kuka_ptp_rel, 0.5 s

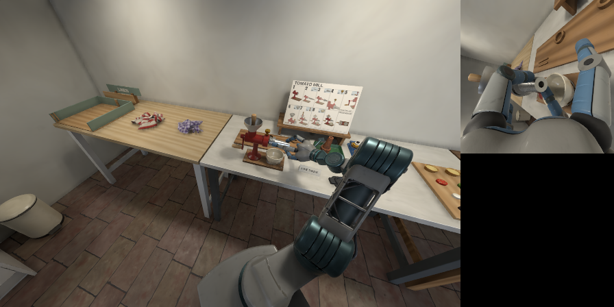R joints 88 -23 33 112 -66 -4 148, 515 -421 151, 95 11 -29, -31 29 -90, 23, tips 0 -21 156, 97 0 155, 0 21 156, -97 0 156. Torso joints 543. Base. Camera 18 130 673, 70 -29 -66, -39 -92 0

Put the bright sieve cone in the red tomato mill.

PTP_REL {A1 -0.91, A2 -0.46, A3 -0.34, A4 1.36, A5 0.29, A6 -1.78, A7 -0.39}
GRIP(8.4)
